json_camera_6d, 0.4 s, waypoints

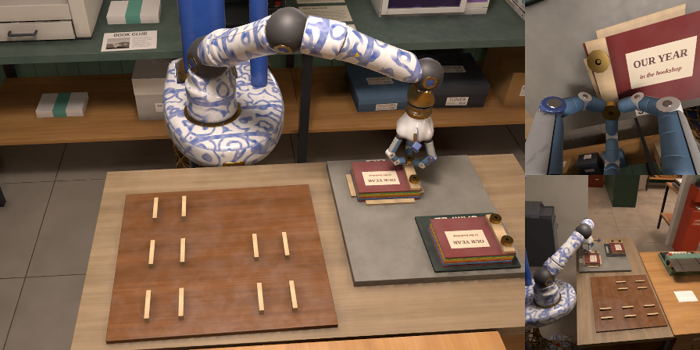R 365 -33 1443, 0 76 65, -76 -42 49, 19, tips 0 -19 131, 15 8 132, -15 8 131. Base. Camera 995, 0 -75 -66
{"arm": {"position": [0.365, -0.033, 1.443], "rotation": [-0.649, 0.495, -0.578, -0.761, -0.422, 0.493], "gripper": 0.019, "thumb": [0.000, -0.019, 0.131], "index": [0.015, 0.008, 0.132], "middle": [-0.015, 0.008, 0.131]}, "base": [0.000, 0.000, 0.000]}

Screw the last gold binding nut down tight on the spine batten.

{"arm": {"position": [0.363, -0.033, 1.446], "rotation": [-0.996, 0.060, -0.068, -0.091, -0.650, 0.754], "gripper": 0.004, "thumb": [0.000, -0.013, 0.128], "index": [0.005, 0.002, 0.126], "middle": [-0.006, 0.003, 0.126]}, "base": [0.000, 0.000, 0.000]}
